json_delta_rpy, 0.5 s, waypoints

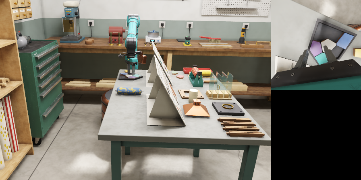R 514 -442 56, 0 0 -100, -98 19 0, 53. Base. Camera 1846 -1660 600, -68 64 -36, 68 73 2

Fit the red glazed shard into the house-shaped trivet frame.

{"arm": {"position": {"x": -60.4, "y": -20.7, "z": 193.7}, "grip": 0.68}, "base": {"forward": 0.0, "left": 0.1, "turn_left": 0.0}}
